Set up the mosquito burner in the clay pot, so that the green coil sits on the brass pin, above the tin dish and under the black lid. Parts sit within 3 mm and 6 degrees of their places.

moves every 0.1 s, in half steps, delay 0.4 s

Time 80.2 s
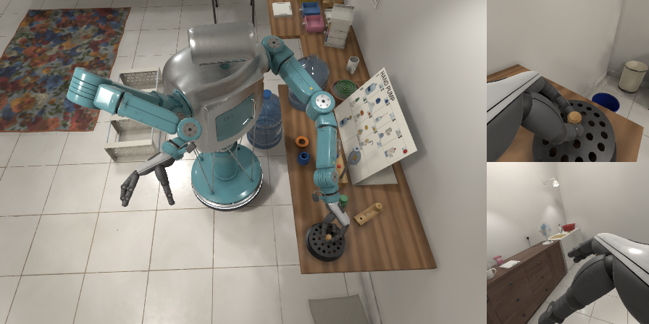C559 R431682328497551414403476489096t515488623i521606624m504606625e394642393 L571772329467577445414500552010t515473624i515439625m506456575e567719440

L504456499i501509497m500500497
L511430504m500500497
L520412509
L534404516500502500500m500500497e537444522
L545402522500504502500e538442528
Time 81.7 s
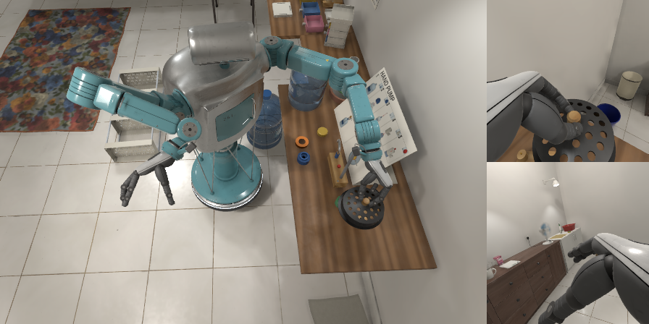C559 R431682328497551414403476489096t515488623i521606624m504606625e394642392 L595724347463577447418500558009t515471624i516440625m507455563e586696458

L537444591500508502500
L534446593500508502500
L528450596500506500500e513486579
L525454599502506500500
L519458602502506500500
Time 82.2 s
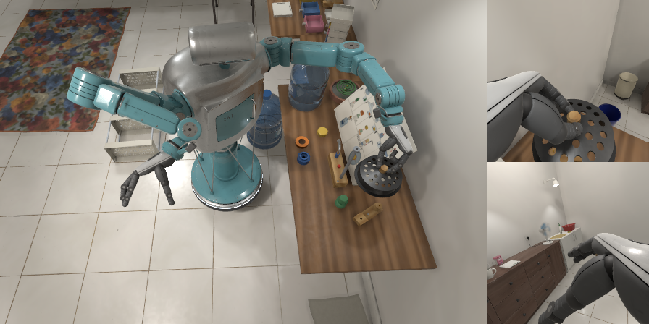C559 R431682328497551414403476489096t515488623i521606624m504606625e393642393 L609706371459576450423501563009t515471624i516440625m507455563e595691479

L517462603
L513466605500504500500
L510470608500504502500
L506474611500504502500
L504476611
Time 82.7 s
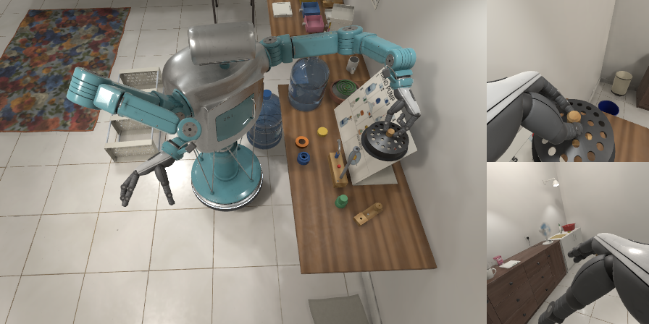C559 R431682328497551414403476489096t515488623i521606624m504606625e394642393 L615694397458577452426501567009t515471624i516440625m507455563e597689500

L502482611
L500488610
L498492610
L497498613
L497504613
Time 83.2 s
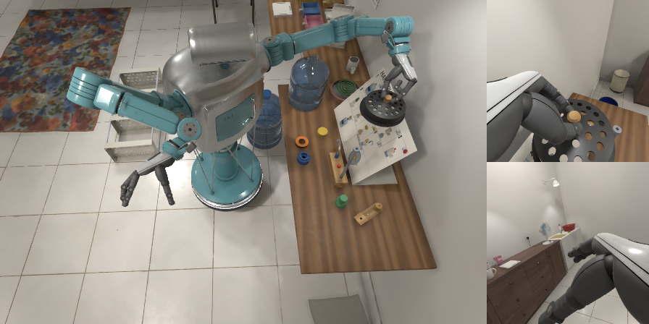C559 R431682328497551414403476489096t515488623i521606624m504606625e394642393 L616687424456576452427501568009t515471624i516440625m507455563e595691518

L497510613502498500500
L496518611t502490498m500500499
L498524610500498500500e453528566
L500532608500496502500
L501538606500494502500
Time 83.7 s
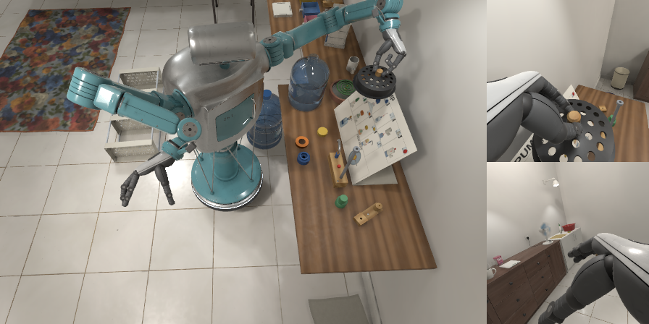C559 R431682328497551414403476489096t515488623i521606624m504606625e393642393 L615687457457576452427501568009t515471624i516440625m507455563e585697542

L505546603502494500500
L506552599502496500500
L511560594502494500500
L514568589500494500500e453530529
L517574582500494500500e459530522
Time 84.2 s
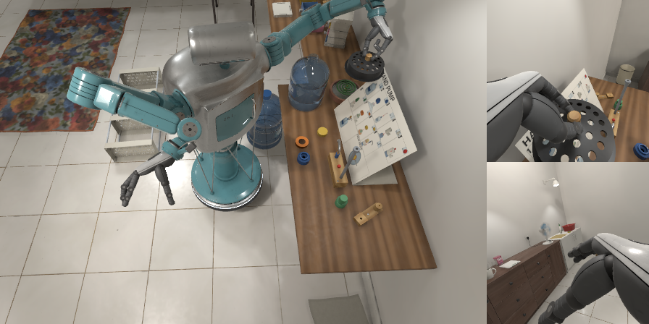C559 R431682328497551414403476489096t515488623i521606624m504606625e394642393 L615696485459576450424501565009t516471624i516440625m507455562e570704558

L522578577502494502500e468526516
L525582571502494502500
L529586566502494500500
L530588562
L531590557500496500500
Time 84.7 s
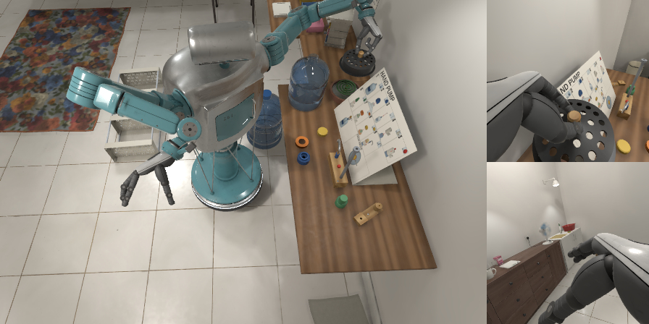C559 R431682328497551414403476489096t515488623i521606624m504606625e394641392 L619715508461576448420500560009t516471624i516440625m507455562e558712565

L530588553500496500500
L529582547502496500500
L524568540
L518554531
L512538522
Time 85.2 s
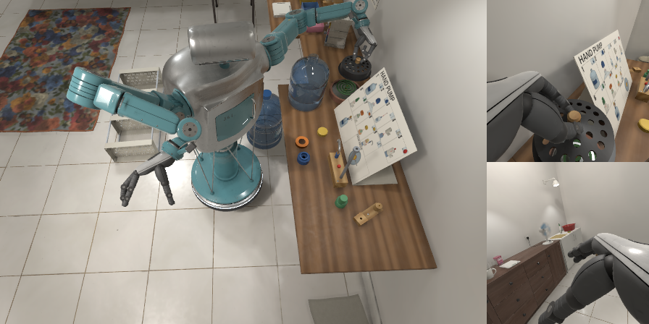C559 R431682328497551414403476489096t515488623i521606624m504606625e394642392 L627736523463576447418500557009t516471624i516440625m507455562e556715565

L507524517
L504512509
hold
hold
hold
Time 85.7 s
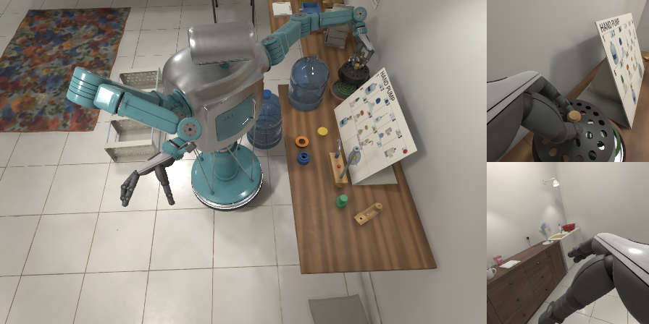C559 R431682328497551414403476489096t515488623i521606624m504606625e394642392 L632752532464576447417500556009t516471624i516440625m507455562e561717562

L492500491
L486500480
L483500475
L480502471
L479504465e473520507
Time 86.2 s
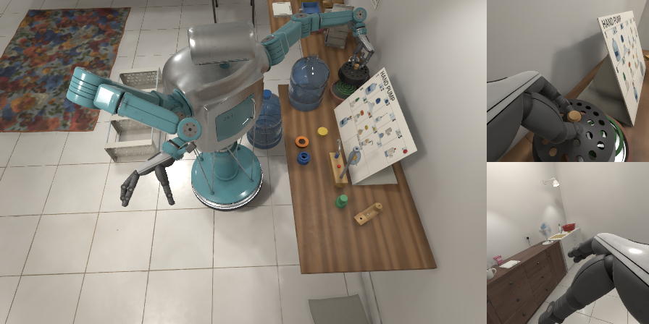C559 R431682328497551414403476489096t515488623i521606624m504606625e394642392 L632753533464577447417500556009t516471624i516440625m507455562e561717562

L477506464e473520507
L480510467e473512507
L483516473
L489524484500500500500
L497530494
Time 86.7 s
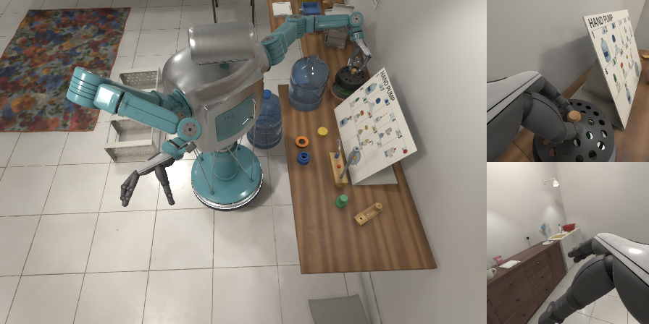C559 R431682328497551414403476489096t515488623i521606624m504606625e394642392 L627753525464577447417500556009t516471624i516440625m507455562e555720564

L500530500
L500524500
L500520502
L500516502
L500512500
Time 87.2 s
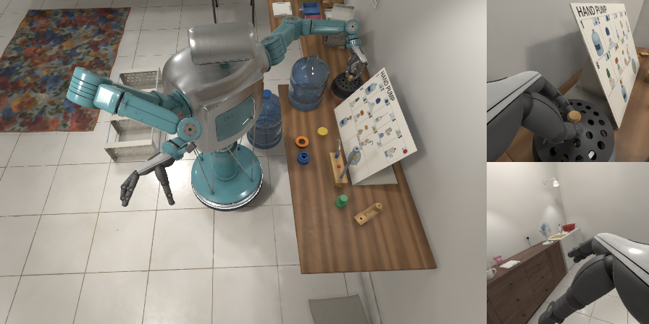C559 R431682328497551414403476489096t515488623i521606624m504606625e394642392 L624760520464577447417500556009t516471624i516440625m507455562e551723565

L500508500
L500504500
hold
hold
hold
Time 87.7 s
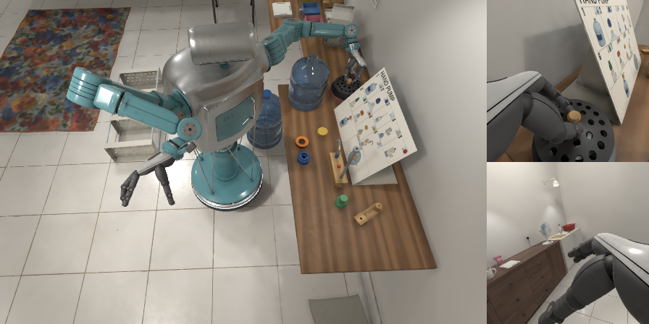C559 R431682328497551414403476489096t515488623i521606624m504606625e394642392 L624764520464577447417500556009t516471624i516440625m507455562e551725564

L500500500t500495499i500504499
Lt500501500i500501500
Li500499500
Lt500501500i500498500
Lt500502500i500498500
Lt500503500i500497500
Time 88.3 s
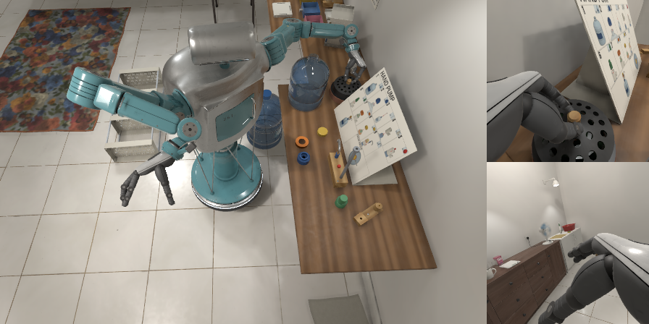C559 R431682328497551414403476489096t515488623i521606624m504606625e394642392 L624764520464577447417500556010t516472624i516439625m507455562e551725564

Lt500508500i500490500m500501504
Lt500510500i500487500
Lt500507500m500500506
Li500494500m499500506
Lm499500506
Lm500501505
hold
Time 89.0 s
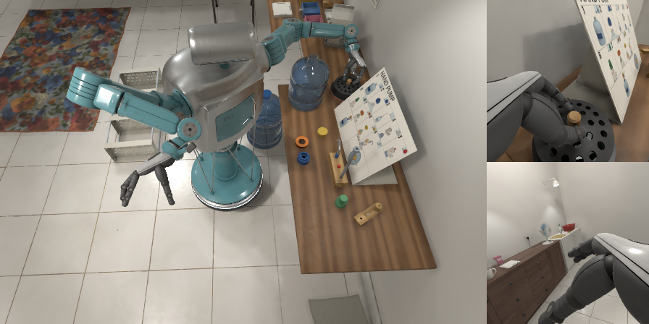C559 R431682328497551414403476489096t515488623i521606624m504606625e394642392 L624764520464577447417500556023t515480624i516429625m507456565e551725564

hold
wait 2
L500482500
L498464500
L491448498500502498500
L482438491497504496500
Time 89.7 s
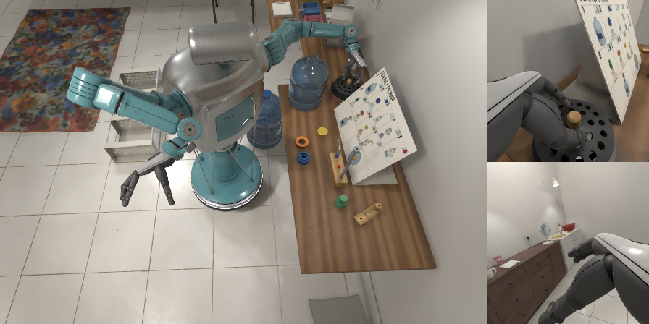C559 R431682328497551414403476489096t515488623i521606624m504606625e394642392 L624764520464577447417500556029t515484624i516423625m506457574e551725564

L463432476493510493500
L448430461488518490500
L445434443485524486500e478518502
L452442428485526486500
L470446414488528488500
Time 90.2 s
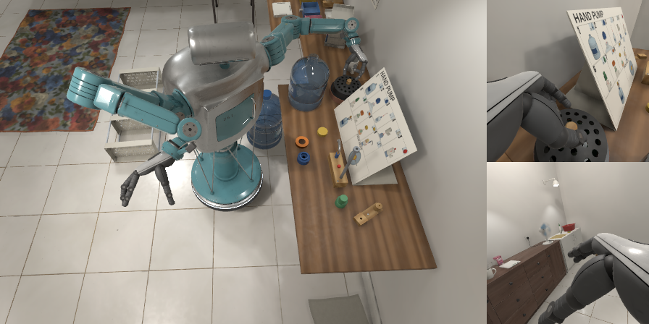C559 R431682328497551414403476489096t515488623i521606624m504606625e394642392 L622754519465577447418501557029t515484624i516423625m506457574e550722566

L482450406492530489500
L495454399497528493500
L505458397501528496500
L514458398506526499500
L516460397509526502500
